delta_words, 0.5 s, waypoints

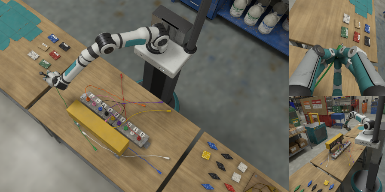R -563 1731 946, -52 65 56, 85 33 42, 8, tips 0 -12 145, 9 -4 144, 6 9 144, -6 12 144, -11 -5 144. Base. Camera 1965, 5 90 42, 100 -6 0

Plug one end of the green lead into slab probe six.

R left 51 up 110 near 10 tipaway 4 ccw 6 tipleft 6 close 8t500503498i496502498m497495497r502493496l505504497 B500500500
